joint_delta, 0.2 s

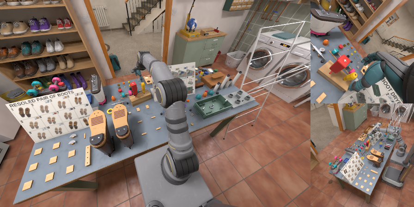R joints 5 32 4 69 3 43 -10, 639 3 289, -1 -1 -100, 99 11 -1, 70, tips 13 -2 105, 18 80 105, 4 81 105. Torso joints 574. Base. Head -22 50. Camera 11 130 741, 60 -24 -77, -37 -93 0

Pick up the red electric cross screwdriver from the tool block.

R473585514406497507493501t500499500i500500500m500500500 B500500500 E500500
